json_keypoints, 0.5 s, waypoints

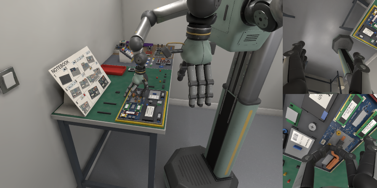R 465 -120 48, 0 0 -100, 96 28 0, 0, tips 0 -8 144, 23 90 138, 0 6 144, -23 91 138. L 396 362 359, 0 0 -100, 1 -100 0, 126, tips 0 76 145, 23 -74 147, 0 -74 147, -23 -74 147. Base. Camera 615 798 620, -14 -84 -52, -99 17 0
{"right": {"points": [465.1, -120.3, 167.6, 455.7, -123.1, 47.6, 474.9, -117.5, 47.7], "thumb": [0.0, -8.4, 144.1], "index": [23.0, 90.3, 138.0], "middle": [0.0, 5.7, 144.1], "ring": [-23.0, 91.1, 138.1]}, "left": {"points": [395.5, 362.0, 479.2, 396.2, 289.3, 358.9, 395.0, 435.4, 359.4], "thumb": [0.0, 75.7, 144.9], "index": [23.0, -74.0, 146.6], "middle": [0.0, -74.0, 146.6], "ring": [-23.0, -74.0, 146.6]}, "base": [0.0, 0.0, 0.000]}

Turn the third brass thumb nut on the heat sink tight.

{"right": {"points": [464.6, -122.4, 171.9, 454.5, -130.4, 51.9, 473.2, -115.1, 51.8], "thumb": [0.0, -11.5, 145.3], "index": [23.0, 100.7, 130.4], "middle": [0.0, 10.2, 146.7], "ring": [-23.0, 102.4, 128.9]}, "left": {"points": [397.0, 361.3, 478.9, 397.6, 288.9, 358.5, 396.4, 434.9, 359.2]}, "base": [-0.1, -0.1, 0.000]}
